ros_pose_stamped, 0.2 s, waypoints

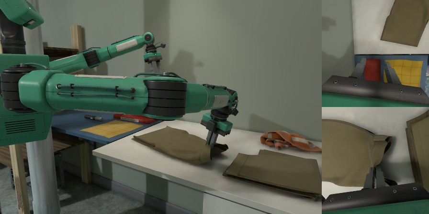R 689 -367 63, -6 25 -97, 21 -94 -26, 5. L 768 180 336, 15 -19 -97, -96 -24 -10, 50. Base. Camera 72 -962 383, 53 83 -19, 84 -54 0
right_pose: {position: {x: 0.6885, y: -0.3674, z: 0.0628}, orientation: {x: -0.985, y: -0.111, z: 0.017, w: 0.130}}
right_gripper: {position: 0.0055}
left_pose: {position: {x: 0.7677, y: 0.1795, z: 0.3364}, orientation: {x: 0.780, y: -0.614, z: 0.119, w: 0.027}}
left_gripper: {position: 0.0499}
base: {forward: 0.0000, left: 0.0000, turn_left: 0.000}

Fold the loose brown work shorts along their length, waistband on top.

right_pose: {position: {x: 0.6841, y: -0.3473, z: 0.0867}, orientation: {x: -0.987, y: -0.111, z: 0.016, w: 0.118}}
right_gripper: {position: 0.0066}
left_pose: {position: {x: 0.7679, y: 0.1795, z: 0.3359}, orientation: {x: 0.780, y: -0.614, z: 0.119, w: 0.027}}
base: {forward: 0.0000, left: -0.0001, turn_left: -0.001}
